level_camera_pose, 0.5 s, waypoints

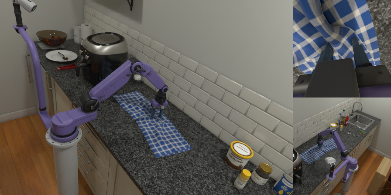R 193 795 1060, 0 100 0, 97 0 25, 46. Camera 809, 9 53 84, 99 -16 0
R548699515500600500597500525046

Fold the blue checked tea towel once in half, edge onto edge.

R549700515500600500597500525056
